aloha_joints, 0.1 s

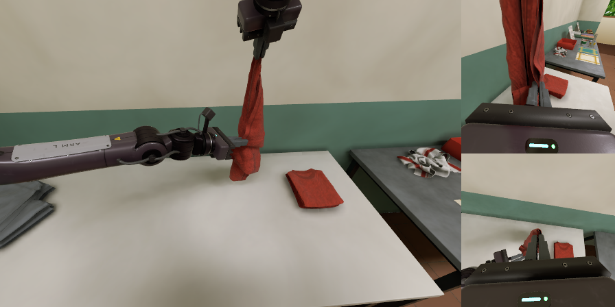R joints 146 4 -117 59 -73 28 126, 642 -40 578, 65 4 -76, 28 -94 18, 2. L joints 103 48 -111 106 -5 0 93, 608 -10 329, 53 -79 -30, -83 -55 -4, 3. Torso joints 737. Base. Head 3 39. Camera 142 6 659, 77 4 -63, 5 -100 0
[1.799, 0.829, -1.931, 1.857, -0.085, -0.007, 1.624, 0.02, 2.549, 0.070, -2.049, 1.024, -1.274, 0.490, 2.203, 0.02, 0.737, 0.000, 0.000, 0.000, 0.052, 0.682]

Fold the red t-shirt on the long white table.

[1.850, 0.854, -1.933, 1.864, -0.155, 0.032, 1.604, 0.00, 2.549, 0.092, -2.045, 1.036, -1.260, 0.506, 2.153, 0.00, 0.737, 0.000, 0.000, 0.000, 0.050, 0.684]
